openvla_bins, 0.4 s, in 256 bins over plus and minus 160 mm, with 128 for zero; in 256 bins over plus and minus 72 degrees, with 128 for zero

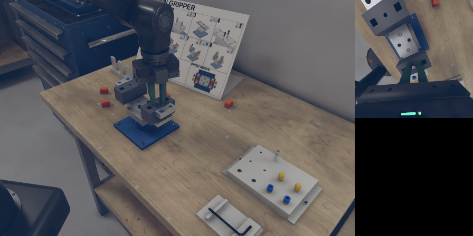R -54 -50 771, 0 78 63, 93 -23 29, 16. Base. Camera 1386, -1 -78 -63

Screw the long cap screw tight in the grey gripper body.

128 128 128 128 129 128 5 128 128 128
